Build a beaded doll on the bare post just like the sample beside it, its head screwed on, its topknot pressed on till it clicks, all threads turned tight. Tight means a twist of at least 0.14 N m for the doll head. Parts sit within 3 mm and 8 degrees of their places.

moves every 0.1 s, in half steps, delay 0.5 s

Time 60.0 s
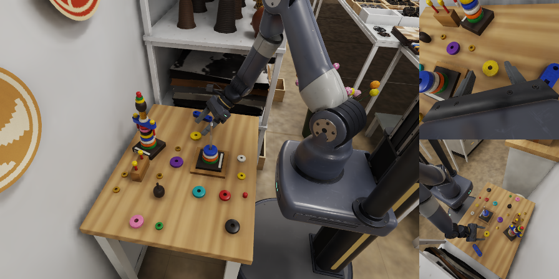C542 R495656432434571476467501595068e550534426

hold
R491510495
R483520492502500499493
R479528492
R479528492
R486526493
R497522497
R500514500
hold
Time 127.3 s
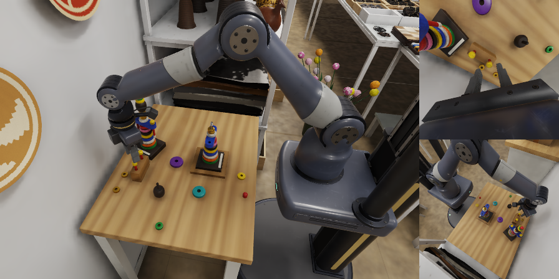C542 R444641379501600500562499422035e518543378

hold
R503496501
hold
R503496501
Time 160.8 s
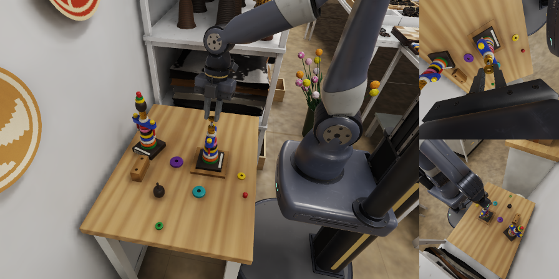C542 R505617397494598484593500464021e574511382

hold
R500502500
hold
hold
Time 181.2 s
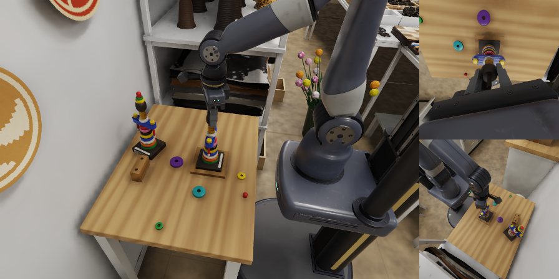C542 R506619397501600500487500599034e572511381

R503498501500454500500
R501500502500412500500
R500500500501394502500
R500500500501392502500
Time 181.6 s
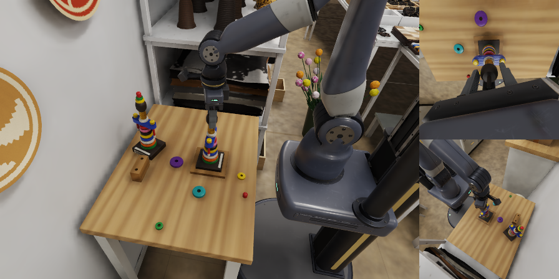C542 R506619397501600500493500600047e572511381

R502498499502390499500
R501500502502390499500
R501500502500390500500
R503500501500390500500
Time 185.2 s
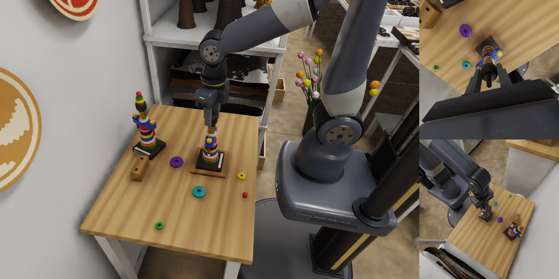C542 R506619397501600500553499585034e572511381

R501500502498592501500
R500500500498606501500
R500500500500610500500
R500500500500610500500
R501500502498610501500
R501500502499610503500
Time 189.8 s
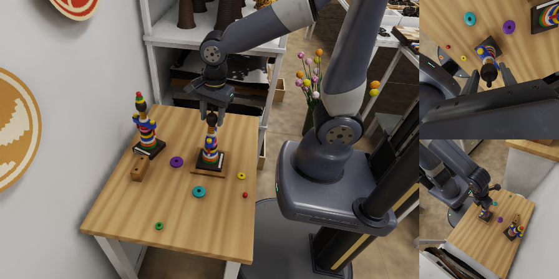C542 R506619397500600500409500540047e572511380

R500498500500390500500
R501498502502390499500
R501500502503388501500
R500500500500390500500
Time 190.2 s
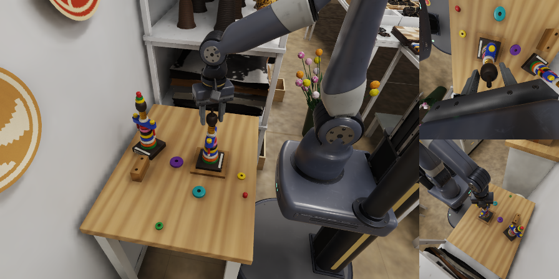C542 R506619397500600500414500450047e572511381

R502500499500390500500
R503500501500392500500
R501498502500388500500
R500498500502388499500
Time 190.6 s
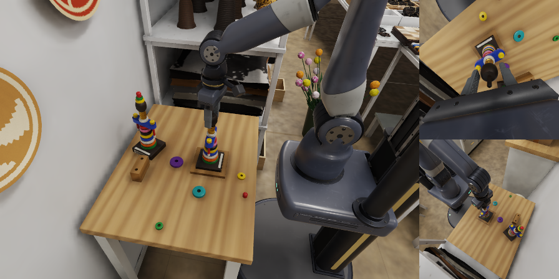C542 R506619397500600500469500405047e572511381

R500500500503392501500
R501500502501390502500
R501500502500390500500
R503500501500390500500
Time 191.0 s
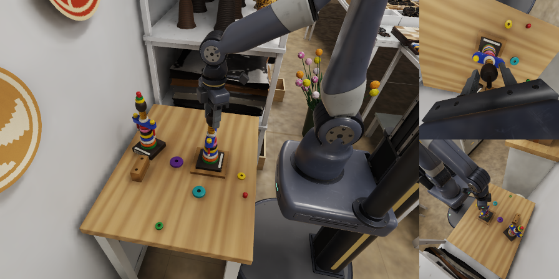C542 R506619397500600499560499420047e572511381

R502500499500390500500
R500498500502390499500
R500498500503394501500
R501500502501414502500
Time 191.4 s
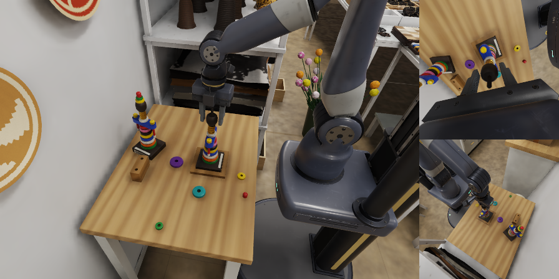C542 R506619397500600500600500490047e572511381

R501500502500436500500
R500500500500466500500
hold
hold
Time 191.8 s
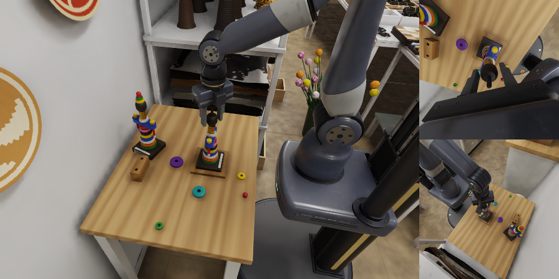C542 R506619397501600500575499566047e572511381

R503498501500500500478
hold
hold
hold
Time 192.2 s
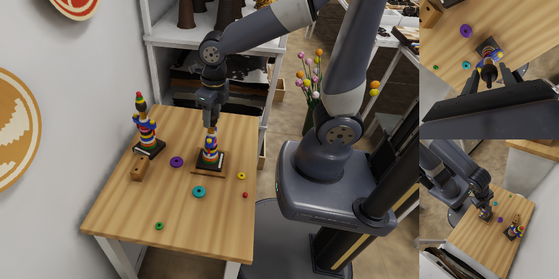C542 R506619397500600500552500586047e572511381

hold
hold
R501500502500544500500
R501500502498588501500
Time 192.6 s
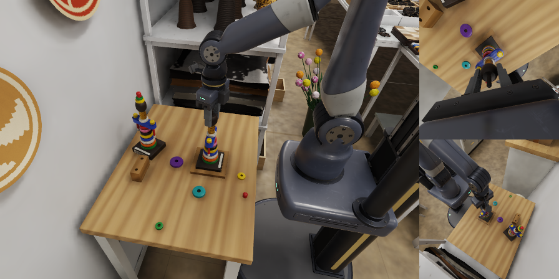C542 R506619397500600500552500586035e572511380

R500500500498602501500
R500500500498602501500
R500500500498602501500
R501500502498604501500
R501500502498602501500
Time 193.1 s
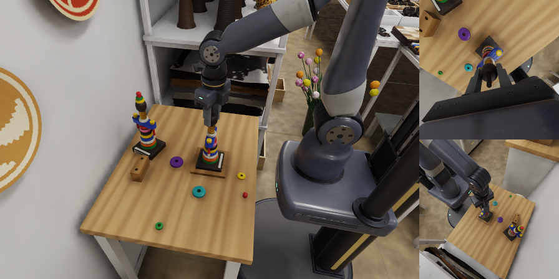C542 R506619397500600500576500565034e572511381

R500500500498604501500
R500500500498602501500
R501500502498602501500
R501500502500602500500
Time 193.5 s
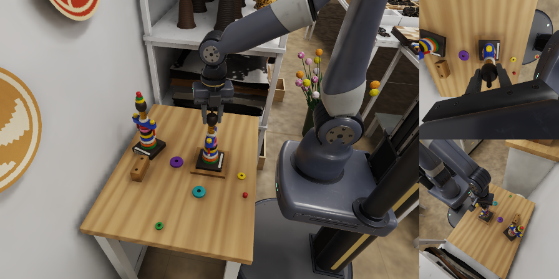C542 R506619397501600500600499493034e572511381

R500500500500604500500
R500500500498602501500
R501500502498602501500
R501500502498604501500
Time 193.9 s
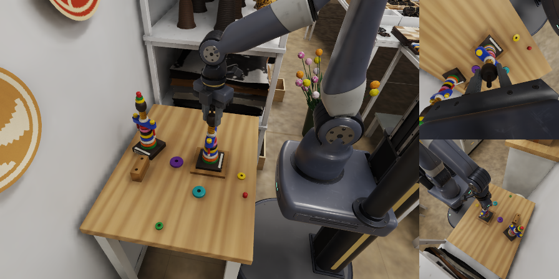C542 R506619397500600499573500432034e572511381

R500502500498602501500
R500502500498602501500
R500500500498602501500
R501500502498604501500
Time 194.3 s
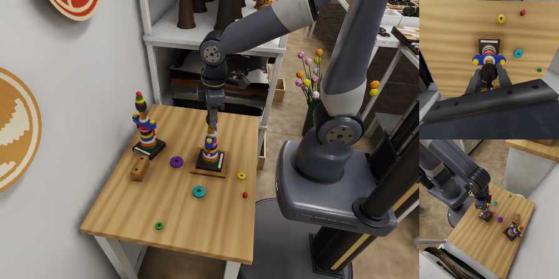C542 R506619397500600500503500400034e572511381

R500502500498602501500
R500502500498602501500
R501500502498602501500
R501502502499604503500
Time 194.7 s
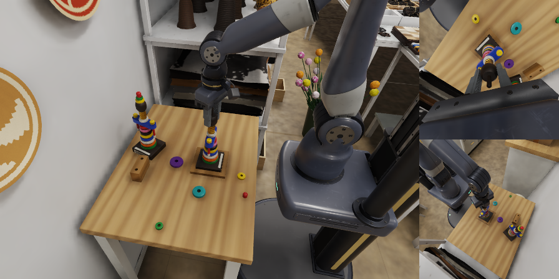C542 R506619397500600501425500434034e572511380

R500502500499602503500
R500502500500602500500
R501500502500602500500
R501502502500602500500
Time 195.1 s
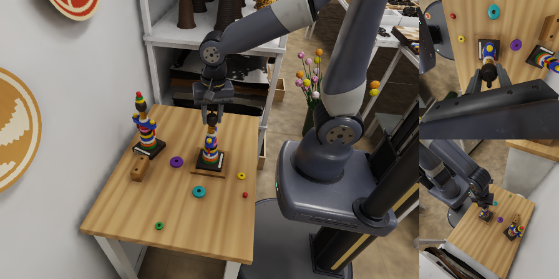C542 R506619397500600500400500505034e572511381

R501502502500600500500
R500500500500582500500
R500500500500562500513
R501500502498534501500
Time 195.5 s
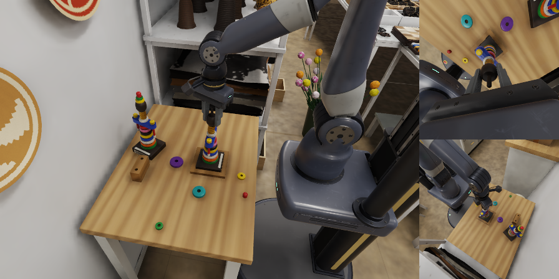C542 R506619397501600500426500567034e572511381

hold
hold
R500500500500492500500
R500500500503454501500
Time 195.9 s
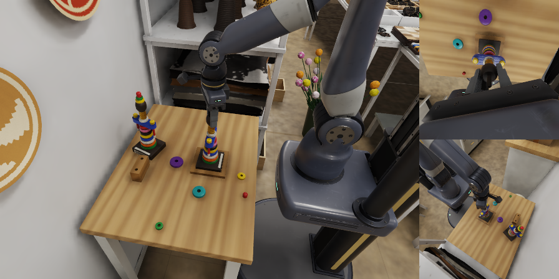C542 R506619397501600501489500599036e572511381

R500500500503412501500
R502500499500394500500
R503500501500392500500
R501498502500390500500
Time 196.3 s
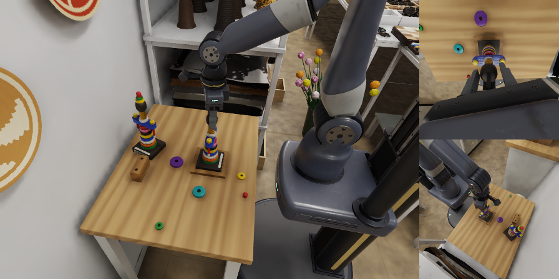C542 R506620397501600500492500600047e572511381

R500498500500390500500
R500500500502390499500
R503500501502390499500
R501500502500390500500
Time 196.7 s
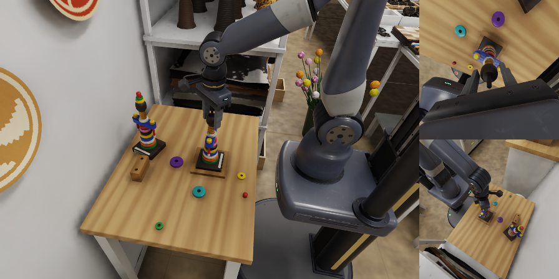C542 R506620397500600500434500575047e572511381

R500500500500390500500
R500500500500390500500
R502498499500392500500
R501498502500390500500
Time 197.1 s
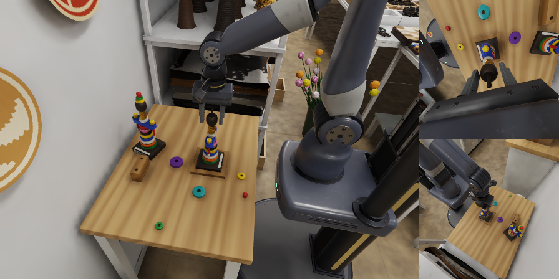C542 R506620397500600501401500490047e572511380

R501500502500388500500
R501500502502390499500
R502500499503390501500
R502500499501392502500
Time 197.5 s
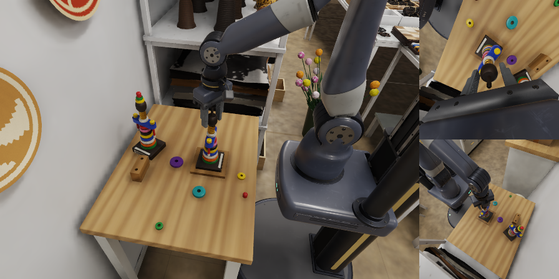C542 R506620397500600500440500420047e572511381

R501500502500390500500
R501498502500390500500
R500498500502390499500
R500500500502390499500
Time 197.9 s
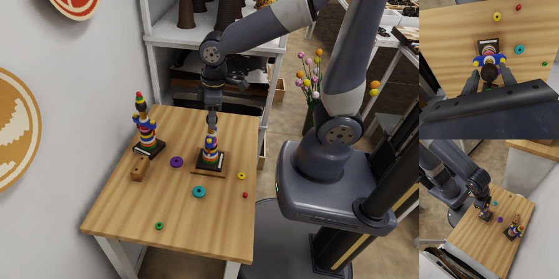C542 R506620397500600500520500402047e572511381

R501500502500390500500
R503500501500390500500
R502498499501390502500
R500500500501388502500
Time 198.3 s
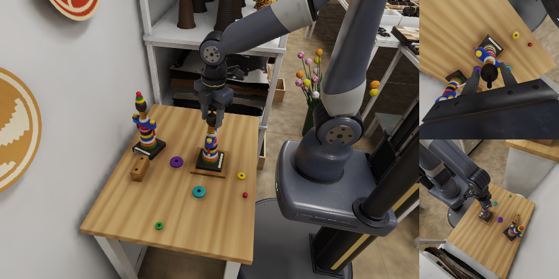C542 R506619397500600500586500449047e572511381

R501500502502394499500
R501500502502414499500
R502498499500438500500
R502498499500468500500
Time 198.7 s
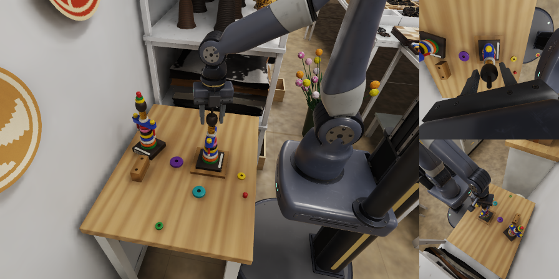C542 R506620397501600500598500520047e572511381

R501500502500490500500
hold
R500500500500500500478
hold
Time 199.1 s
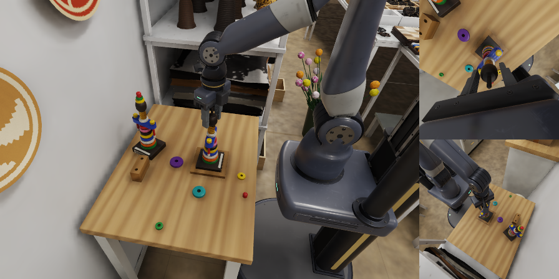C542 R506620397501600500557499582047e572511381

hold
hold
hold
hold
